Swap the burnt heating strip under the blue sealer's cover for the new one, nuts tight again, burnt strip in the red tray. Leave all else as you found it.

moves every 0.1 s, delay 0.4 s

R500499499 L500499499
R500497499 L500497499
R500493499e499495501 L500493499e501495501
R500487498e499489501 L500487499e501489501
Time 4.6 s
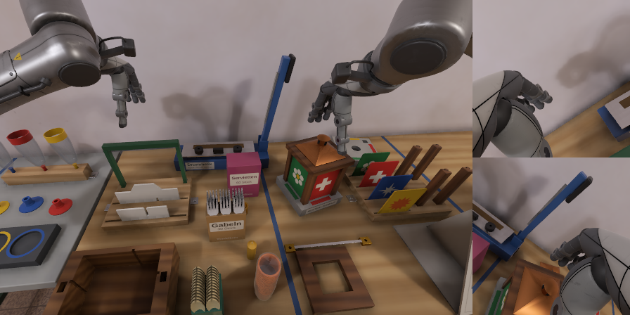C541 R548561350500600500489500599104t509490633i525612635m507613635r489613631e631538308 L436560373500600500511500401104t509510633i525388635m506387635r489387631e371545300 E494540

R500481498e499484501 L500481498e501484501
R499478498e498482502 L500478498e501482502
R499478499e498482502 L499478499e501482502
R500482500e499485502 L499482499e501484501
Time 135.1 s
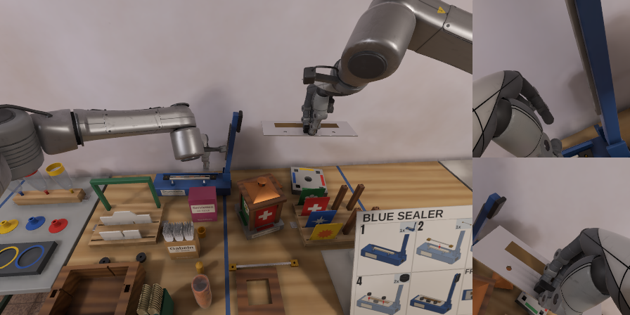C541 R545568365500600500498500600007t517539634i526562635m507562635r489547560e627532310 L475630401511597523511522403010t516469622i518432624m506453580r489457571e403552321 E494540

Rt502515495 L499508499i499497501r500500501
Rt502515495
Rt502515495
Rt502515495
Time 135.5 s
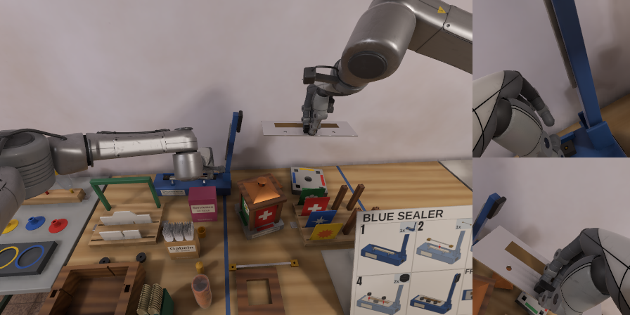C541 R546568365500600500498500600007t517539634i526562635m507562635r489547560e627532310 L477640402514595527506527404006t517466622i519434624m506453580r489457572e404561321 E494540

Rt502515495
Rt502515495
Rt502515495
Rt502515495
Rt502515495
Rt502515495
Rt502515495
Rt502515495
Rt502515495 L498504498
Rt502515495 L498511497
Rt502515495 L498515497
Rt502515495 L498513498
Rt502515495 L499510498
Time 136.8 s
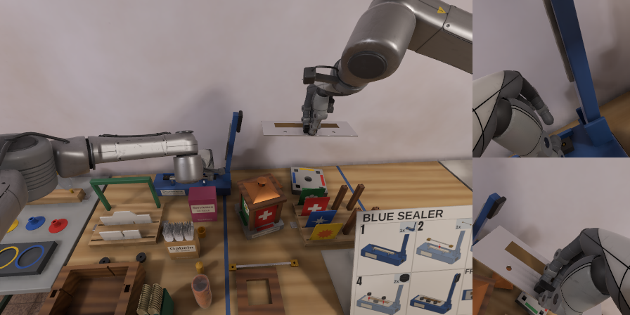C541 R545568365500600500498500600007t517539634i526562635m507562635r489547560e627532310 L476641402514595528506527404007t517466622i518433624m506453580r489457572e403562321 E494540

Rt502515495 L500508498
Rt502515495 L500504499
Rt502515495 L499501499
Rt502515494
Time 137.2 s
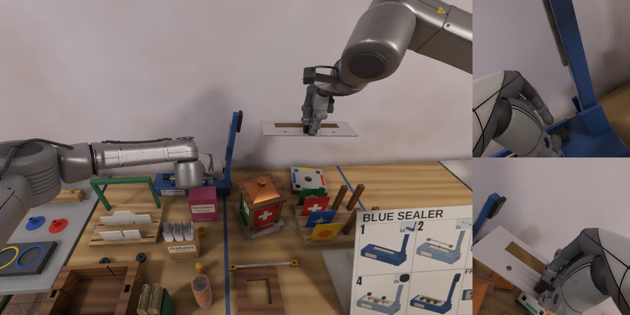C541 R545568365500600500498500600007t517539634i526562635m507562635r489547560e627532310 L476647402514595528506527404007t517466622i518433624m506453580r489457572e404566320 E494540

Lt500497500i500503500
Lt501495500i501505500
Lt501495500
Lt501495500i500500499
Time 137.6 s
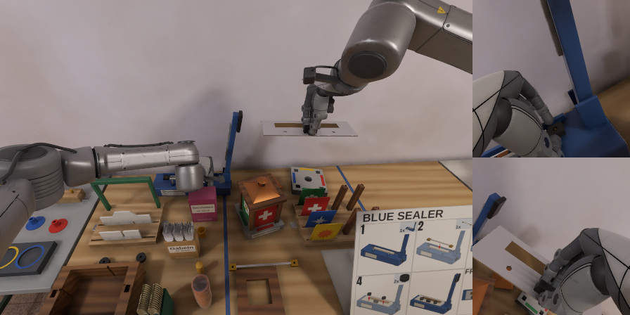C541 R545568365500600500498500600007t517539634i526562635m507562635r489547560e627532310 L476649401514595528506527404007t517466622i518433624m506453580r489457572e405567320 E494540

Lt500497499i500504498r500500499
Lt501495498i501507497m500500497r500500497
Lt500494498i501509497r500500497
L499497498500501499500t501493497i502510496m500500497r500500497
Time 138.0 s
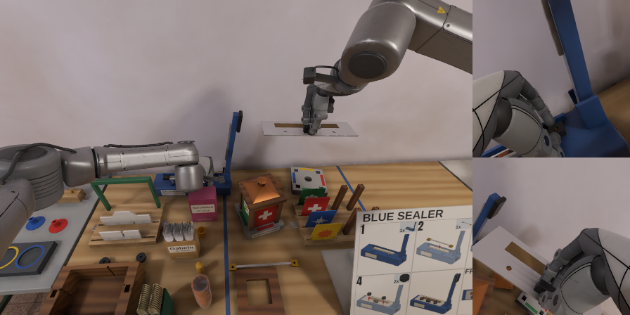C541 R545568365500600500498500600007t517539634i526562635m507562635r489547560e627532310 L476649402514595528506527404003t517463623i519435624m506453580r489457572e405567320 E494540

L499495498500501498500t501492497m500500497r500500497
L499493498500500496500t501490496i502511495m500500497r500500497
L498492498500500495500t501490497m500500497r500500497
L498492498501500495500t501489496i502512494m500500497r500499497
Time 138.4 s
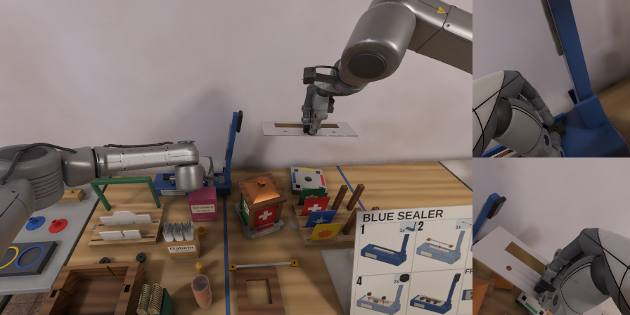C541 R545568365500600500498500600007t517539634i526562635m507562635r489547560e627532310 L476649401515595528506527404003t517462623i518434624m507452578r489457569e404567320 E494540

L498494498501501496500t501488496i502513494m500500497
L499497496500502498500t501487495i502514493m500500497r500499498
L499499495500503500500t501486495m500500497r500499498
L500501496500502502500t501486495m500499497r500499498
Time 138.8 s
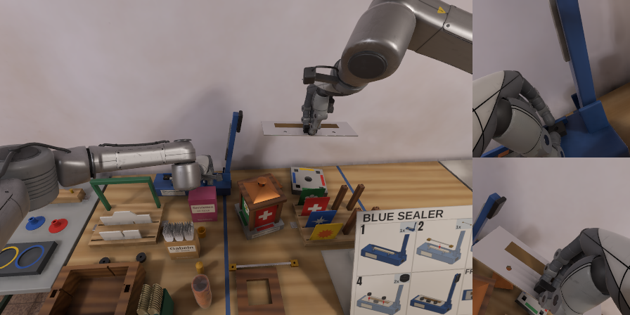C541 R545568365500600500498500600007t517539634i526562635m507562635r489547560e627532310 L476646401520594528507527404003t517462623i519435624m507452574r489457565e401566319 E494540

L500502497t501492497i501509496m500500499r500500499
Lt500499499i500502499m500500501r500501501
Lt500501500i500499500m500501502
hold
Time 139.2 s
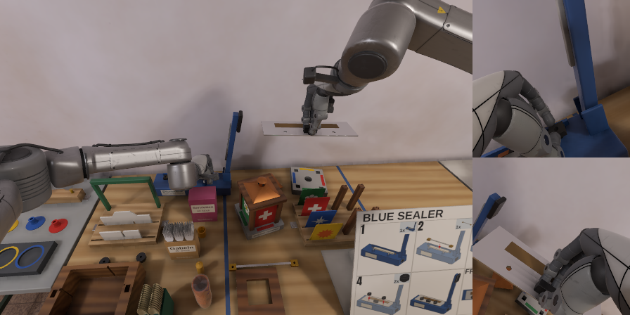C541 R546568365500600500498500600007t517539634i526562635m507562635r489547560e627532310 L476646400523593527505527404003t517462623i519435624m507452570r489455562e400566318 E494540

Lt500501500i500498500m500500501
Lt500504500i500497500m500500504r500500503
Li500498500m500500506r500501506
Lt500502500m500500506r500501506
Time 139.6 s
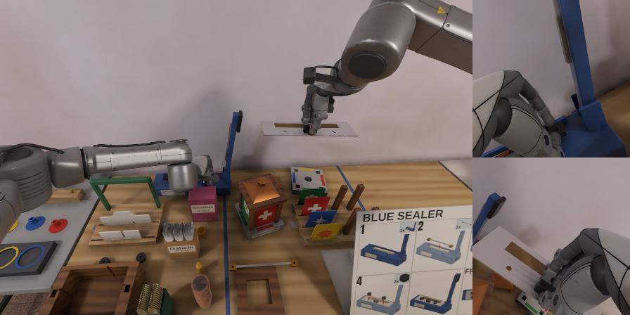C541 R545568365500600500498500600007t517539634i526562635m507562635r489547560e627532310 L476646400522594527504527404003t517463623i519435624m507453570r489456563e400566318 E494540

L498496499m500500505r500500505
L495488499499500500500i499501499
L488483500497500501500t501497499i500503499m500500502r500500502
L475487501493501503500t500496499i500504499r500500501
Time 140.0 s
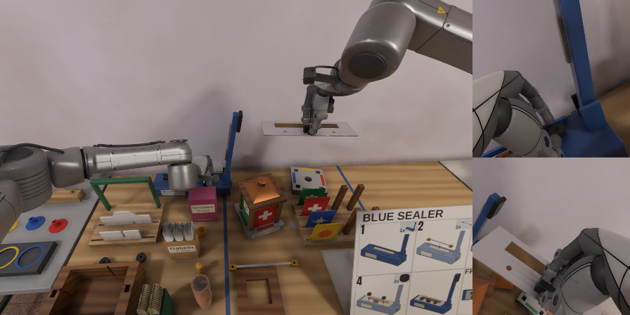C541 R545568365500600500498500600007t517539634i526562635m507562635r489547560e627532310 L476646400522594527504527404008t517466623i519432624m507453576r489457567e400566318 E494540

L465493502491501503500t500499500i500501500m500500501
L462495502490500503500t500499500i500501500
L464497502491500503500t500494498i501505498m500500499r500500498
L471497501492500502500t500499500i500501500m500500501r500501500
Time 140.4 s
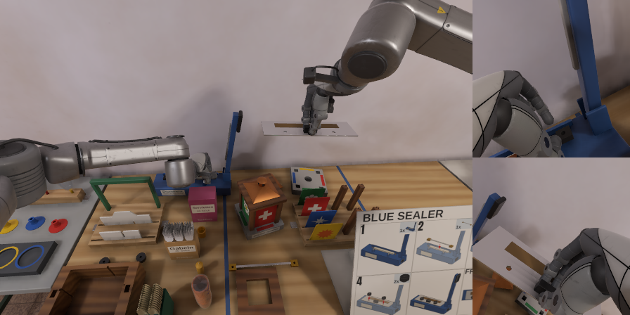C541 R545568365500600500498500600007t517539634i526562635m507562635r489547560e627532310 L472642400520595524504524403006t517465622i518433624m507453579r489457571e397559318 E494540

L479498501494500501500m500500501r500500501
L490498500t499503501r500500501
hold
L500499498
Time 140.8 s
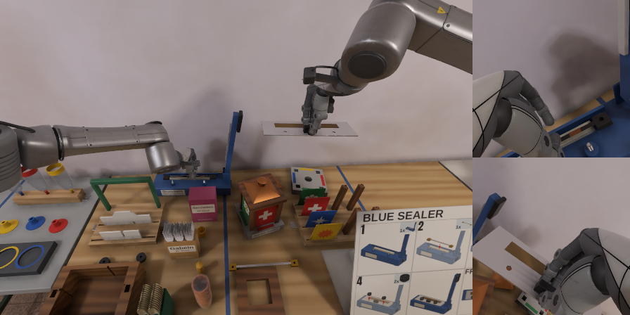C541 R546568365500600500498500600007t517539634i526562635m507562635r489547560e627532310 L457641401516598511503511401000t518461621i519437623m507453579r489456570e393551317 E494540

hold
hold
hold
L500500498
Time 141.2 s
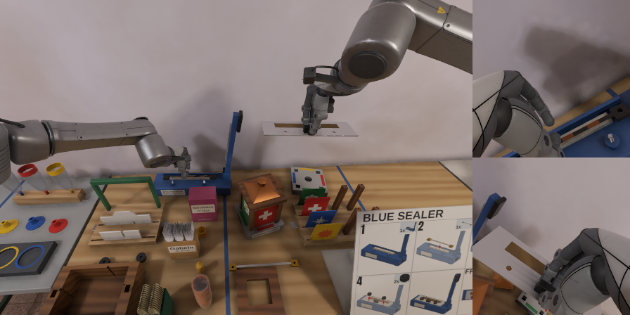C541 R546568365500600500498500600007t517539634i526562635m507562635r489547560e627532310 L453641401516599507503507400003t517463622i519435624m507453580r489457572e393550316 E494540

hold
L500499498
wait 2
L500508498500502500500
L500516498500503500500
L500518499500502500500
Rt502515495 L499513499
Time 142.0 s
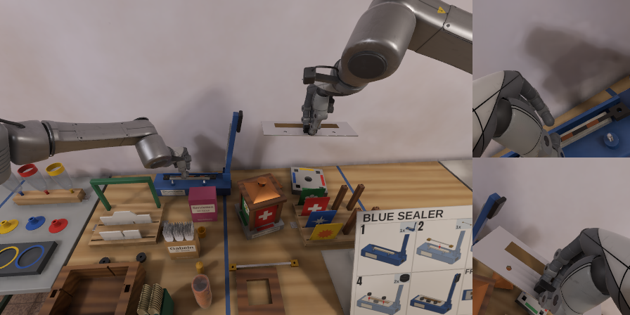C541 R546568365500600500498500600007t517539634i526562635m507562635r489547560e627532310 L453641401516599507503507400003t517463622i519435624m507453580r489457572e393550316 E494540

L500507498
hold
hold
Lt500498500i500501500
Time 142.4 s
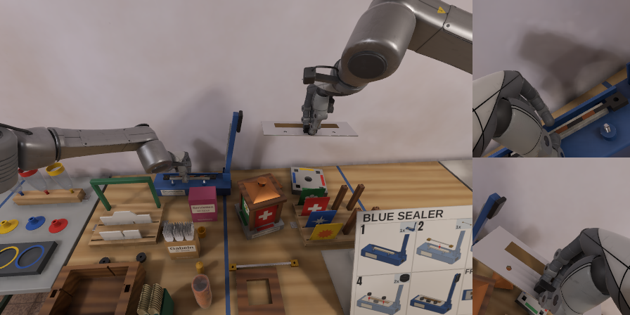C541 R546568365500600500498500600007t517539634i526562635m507562635r489547560e627532310 L453648401516599506500506400003t517463622i519435624m507453580r489457572e394555317 E494540

Lt501495500i501505500
hold
Lt501495500i501505500
Lt501495500i500505500
Lt500498500i499500500
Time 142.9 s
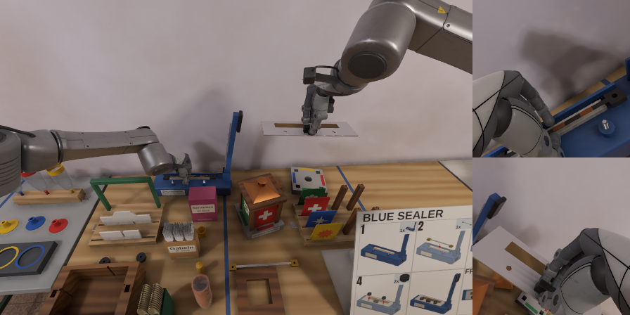C541 R546568365500600500498500600007t517539634i526562635m507562635r489547560e627532310 L453648401516599507500507400002t518462622i519435624m507453580r489457572e394555317 E494540

Lt500496498i500504497m500500499r500500499
Lt500496498m500500497r500500497
Lt500495498i501506498
L499498498t500496499i501504499m500500497r500499497
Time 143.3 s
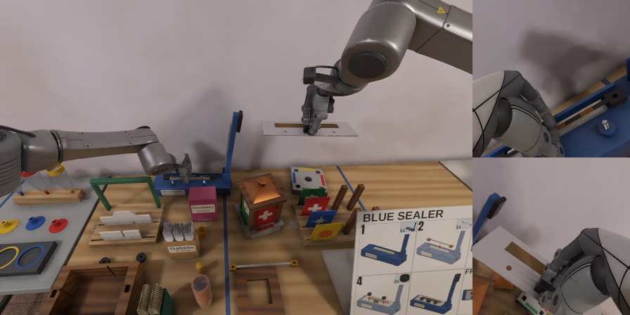C541 R546568365500600500498500600007t517539634i526562635m507562635r489547560e627532310 L453648401516599507500507400000t518457623i519440624m507453580r489457572e394555317 E494540

L499495498t500496499
L500492499m500500498
L500490499
L500488498
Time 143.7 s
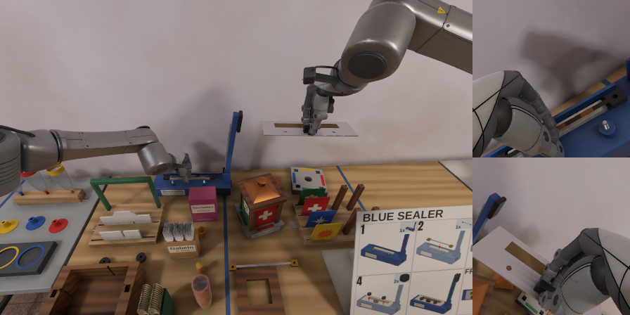C541 R546568365500600500498500600007t517539634i526562635m507562635r489547560e627532311 L453648401516599507500507400000t519456622i520442623m507453577r489456568e394555317 E494540

L500487498
L500487499
L500489499
L500492498
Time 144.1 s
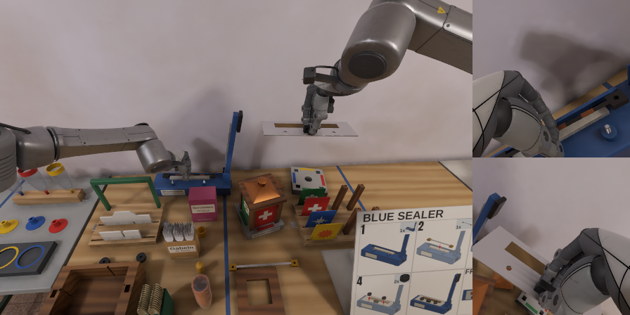C541 R546568365500600500498500600007t517539634i526562635m507562635r489547560e627532310 L453644401516599507500507400000t519456622i520442623m507453575r489456567e393553316 E494540

hold
hold
hold
E492500
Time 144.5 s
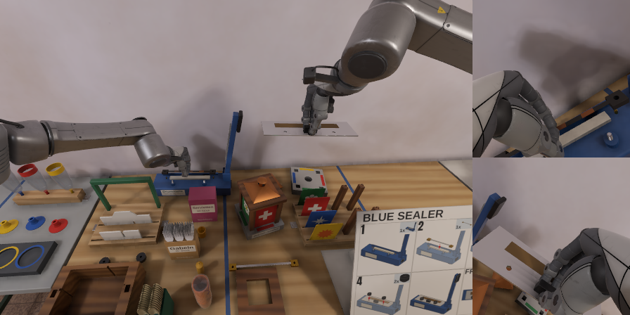C541 R546568365500600500498500600007t517539634i526562635m507562635r489547560e627532310 L453640401516599507500507400000t519456622i520442623m507453575r489456567e392550316 E494540

E470501
E437501
E403502
E379503
E370503
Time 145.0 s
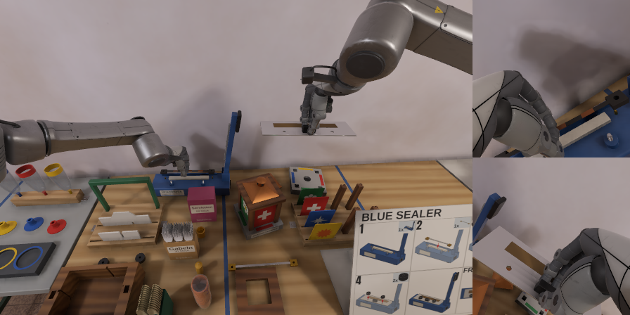C541 R541568367500600500495500600007t517539634i526562635m507562635r489547560e624532315 L448640399515599507503507400000t519456622i520442623m507453575r489456567e389550312 E492540

E377503
E400502
E435502
hold
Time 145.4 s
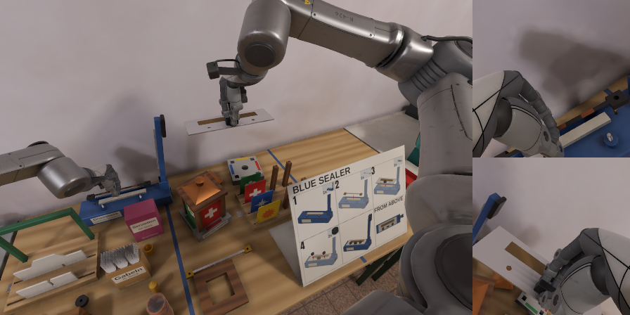C541 R477568371500600500451500587007t517539634i526562635m507562635r489547560e575532361 L379640359511599513547507412000t519456622i520442623m507453575r489456567e365550255 E466541

hold
hold
hold
hold
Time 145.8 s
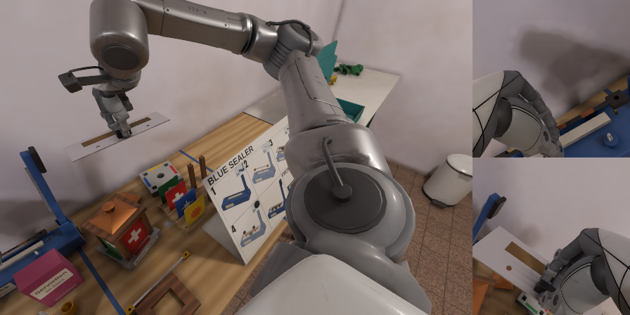C542 R431568355500600500424500566007t517539634i526562635m507562635r489547560e526532379 L343639310506599516574507433000t519456622i520442623m507453575r489456567e365549208 E446541

hold
L505490492
L509479485500499500500
L513470479500498500500
L515465476500498500500
L517461474500498500500
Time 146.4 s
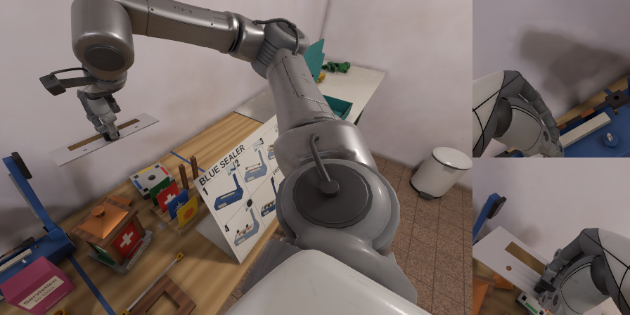C542 R429568354500600500424500564007t517539634i526562635m507562635r489547560e524532379 L342639307505599516575507434000t519456622i520442623m507453575r489456567e365548205 E446541

L518460473500498499500
L518460472499498499500
L518460472499498499500
Rt502514496i498491497m499490495 L518460473499498500500
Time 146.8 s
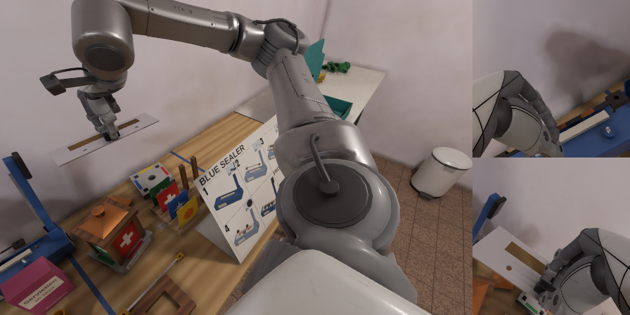C542 R429567354500600500424500564007t517539634i526562635m507562635r489547560e524532379 L347626299504598517577508436000t519456622i520442623m507453575r489456567e364538194 E446541

L518459473500497500500
L518459472500497499500e509475473
L518460472499498499500e511474474
Rt502515495m500492496 L517460473499498499500
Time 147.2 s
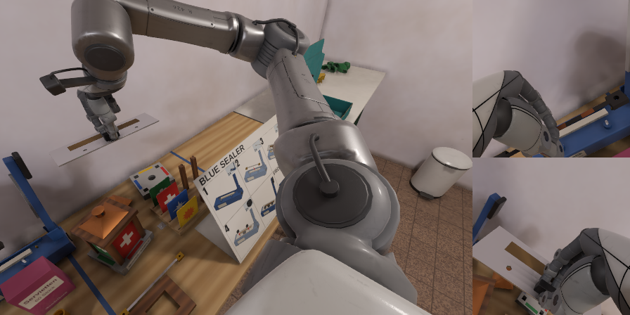C542 R429568354500600500424500564007t517539634i526562635m507562635r489547560e524532379 L354610287504598517579507439000t519456622i520442623m507453575r489456567e366527181 E446541

L517461474499498499500
L516465476499498499500
L514469479
L511475483500499499500
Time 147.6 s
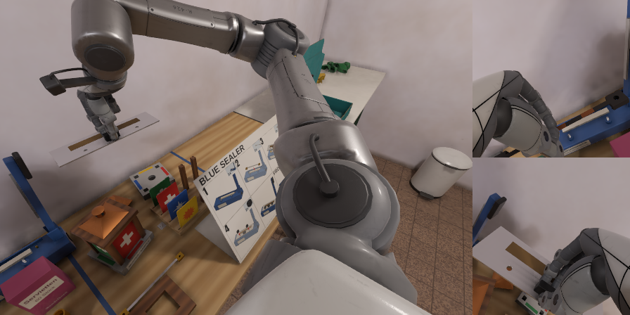C542 R429567354500600500424500564007t517538634i525562635m506561635r489547560e524532379 L362590275503598517581508442000t519456622i520442623m507453575r489456567e371516168 E446541

L509480487500499500500
L505488492
L503495497
hold
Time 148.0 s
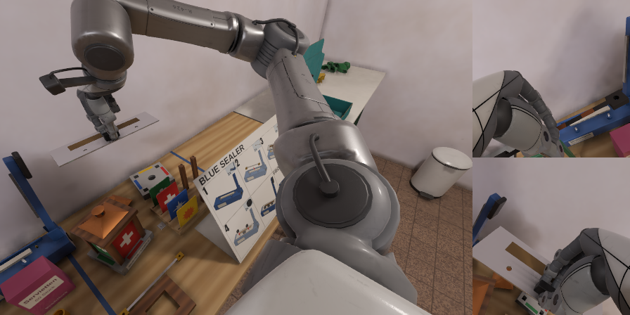C542 R429567354500600500424500564007t517538634i525562635m506561635r489547560e524532379 L367579267503598517582507444000t519456622i520442623m507453575r489456567e376511158 E446541

hold
hold
Rt502515495 B500499499
Rt502515495 B501494495
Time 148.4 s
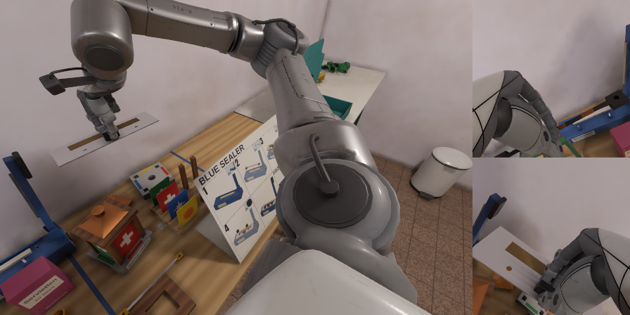C542 R429567354500600500424500564007t517538634i525562635m506561635r489547560e524532379 L369575264503599517583507445000t519456622i520442623m507453575r489456567e377510156 E446541

Rt502515495 B502483486
Rt502515495 B503471476
Rt502515495 L505498506499500500500 B504459467
Rt502515495 B505450460
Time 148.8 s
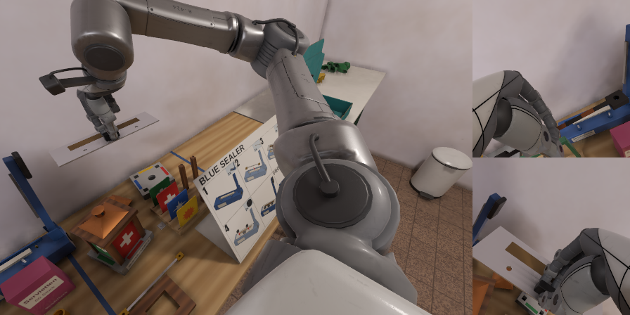C542 R429567354500600500424500564007t517538634i525562635m506561635r489547560e525532380 L369575265503599517583507445000t519456622i520442623m507453575r489456567e377510158 E446541

Rt502515495 B506443454
Rt502515495 L502499499 B506438449
Rt502515495 B505435447
Rt502515495 B505435447
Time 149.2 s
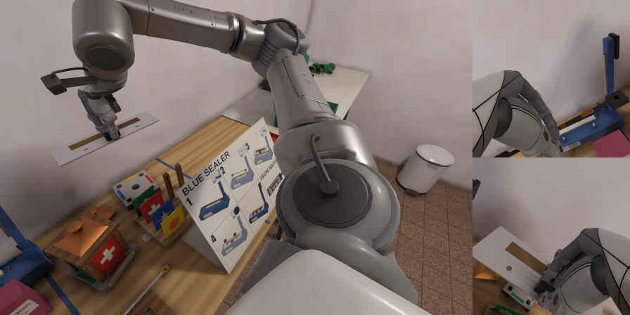C541 R429567355500600500424500564007t517538634i525562635m506561635r489547560e530532383 L370575265503598517583507445000t519456622i520442623m507453575r489456567e378509164 E446541

Rt502515495 B505437448
Rt501515495 B505442452
Rt501515495 B504449458
Rt501515495 B504458465
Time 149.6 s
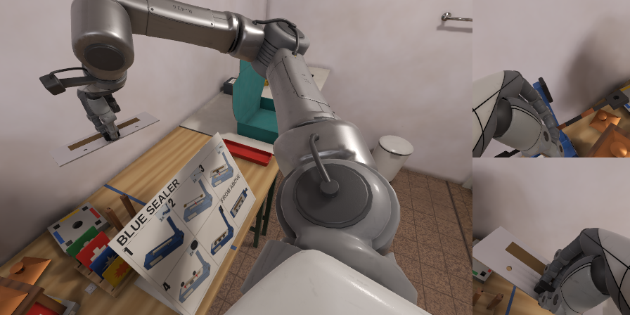C542 R429567354500600500424500564007t517538634i525562635m506561635r489547560e525532379 L369575264503599517583507445000t519456622i520442623m507453575r489456567e377510156 E446541

Rt501516495 B503469474
Rt501516495 B502481484
Rt501515495 B502491493
Rt501515495 B504493493
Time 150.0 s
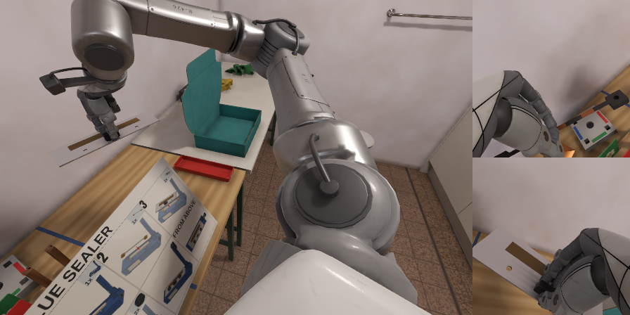C542 R429568353500600499424500564007t517538634i525562635m506561635r489547560e526532379 L369574264503599516583507445000t519456622i520442623m507453575r489456567e377509158 E446541

Rt501515495 B509486486
Rt501515495 B515474475
Rt501515495 B521463466
Rt501515495 B525454459
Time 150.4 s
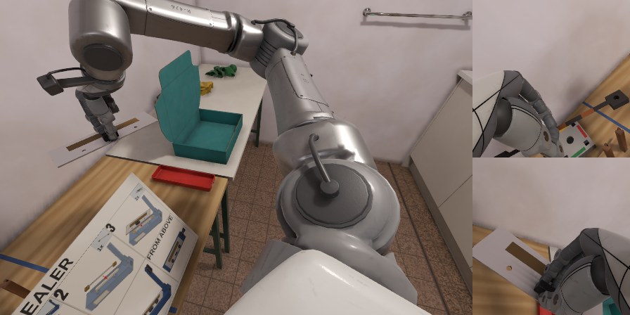C542 R428567353500600500423500564007t517539634i525562635m506561635r489547560e523532379 L369574264503599516583507445000t519456622i520442623m507453575r489456567e376510156 E446541

Rt501515495 B528448453
Rt501515495 B530444449
Rt501515495 B531442446
Rt501515495 B530443446
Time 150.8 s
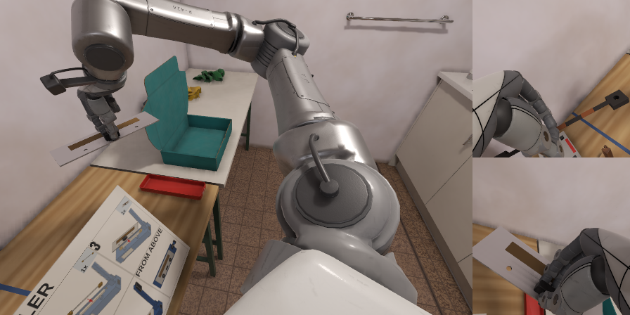C541 R429567355500600500424500564007t517539634i525562635m506561635r489547560e528532384 L369575266503598517583507445000t519456622i520442623m507453575r489456567e376510165 E446541

Rt501515495 B529445448
Rt501515495 B527449452
Rt501515495 B524455459
Rt501515495 B520464466
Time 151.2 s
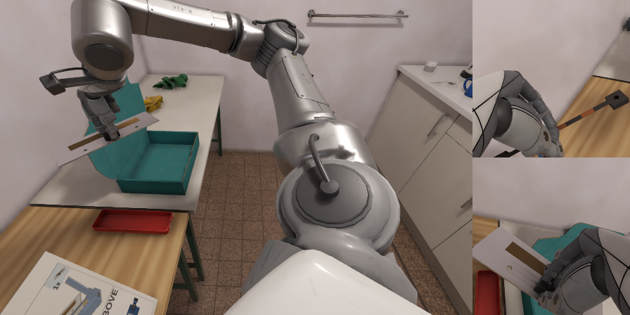C542 R429567354500600500424500564007t517539634i525562635m506561635r489547560e528532382 L369575264503599517583507445000t519456622i520442623m507453575r489456567e376510162 E446541

Rt501515494 B515473475
Rt501516494 B509484485
Rt501515495
Rt501515495
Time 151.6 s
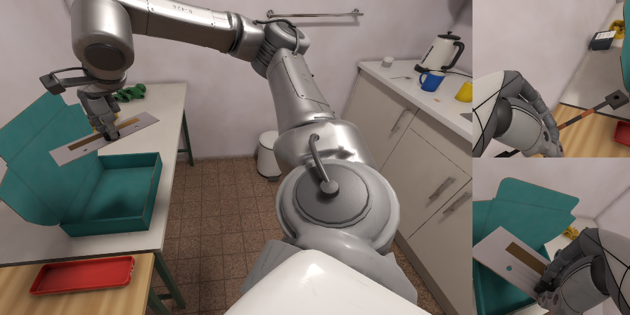C542 R429568353500600499424500564007t517539634i525562635m506561635r489547560e524531377 L369574264503599516583506445000t519456622i520442623m507453575r489456567e377509154 E446541

Rt501515495
Rt501515495
Rt501515495
Rt501515495
